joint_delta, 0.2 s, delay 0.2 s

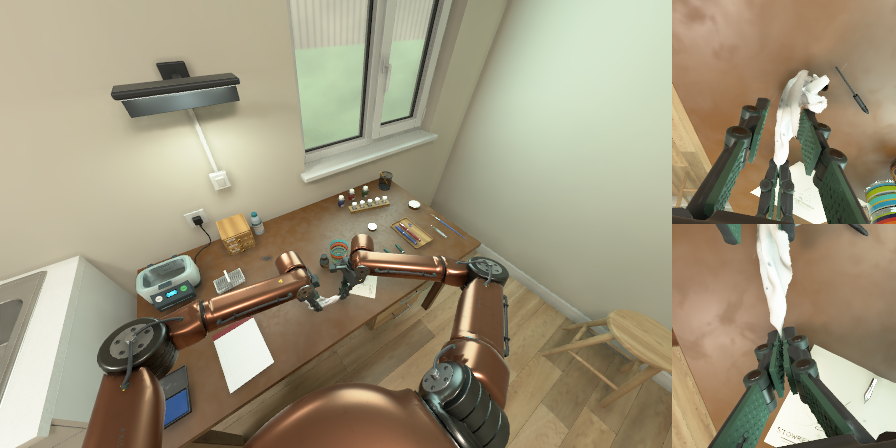R joints 34 74 -35 125 83 -78 -34, 500 -307 788, 2 25 -97, 100 -8 0, 1. L joints 93 17 -83 91 91 -66 -18, 517 -198 808, -8 -23 -97, 95 -32 0, 34. Torso joints 321. Camera 135 -44 1625, 61 -38 -70, -53 -85 0

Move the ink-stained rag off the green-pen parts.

R500500500500500500500499 L535504490503495458638526
